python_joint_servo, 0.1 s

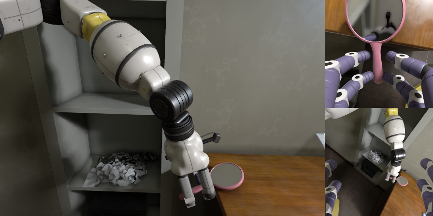R joints 76 24 -29 130 -85 83 -95, 437 25 1227, 10 86 -49, 93 9 35, 202, tips 29 -117 235, 29 116 235, -29 116 235, -29 -116 235. L joints -55 141 37 113 -93 45 -39, 726 349 736, 31 -3 -95, -30 -95 -7, 38, tips 30 30 234, 29 -34 237, -29 -26 236, -29 22 235. Torso joints 496. Camera 424 17 1165, 43 85 -31, 89 -45 3
right.servo_j([1.319, 0.426, -0.508, 2.274, -1.477, 1.446, -1.654])
right.gripper.move(0.202)
right.move_thumb(0.029, -0.117, 0.235)
right.move_index(0.029, 0.116, 0.235)
right.move_middle(-0.029, 0.116, 0.235)
right.move_ring(-0.029, -0.116, 0.235)
left.servo_j([-0.962, 2.457, 0.644, 1.970, -1.627, 0.783, -0.687])
left.gripper.move(0.038)
left.move_thumb(0.030, 0.030, 0.234)
left.move_index(0.029, -0.034, 0.237)
left.move_middle(-0.029, -0.026, 0.236)
left.move_ring(-0.029, 0.022, 0.235)
torso.move(0.496)

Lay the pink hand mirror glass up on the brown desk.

left.servo_j([-0.951, 2.453, 0.644, 1.976, -1.620, 0.788, -0.693])
left.move_index(0.029, -0.035, 0.237)
left.move_middle(-0.029, -0.015, 0.232)
left.move_ring(-0.029, 0.014, 0.233)
